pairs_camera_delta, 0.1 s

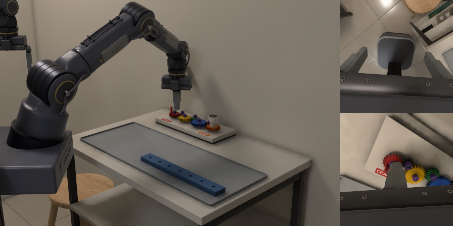R 27 -26 1763, 0 95 32, 97 7 -22, 0. L -568 -158 1640, 1 95 32, 100 -2 3, 110. Base. Camera 615, -1 -95 -32

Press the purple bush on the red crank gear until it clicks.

R: position x=+21 y=+3 z=-10 rotation rx=+0.2 ry=+0.1 rz=-0.1 | L: position x=+0 y=-1 z=-2 | base forward=+0 left=+0 turn_left=+0.0
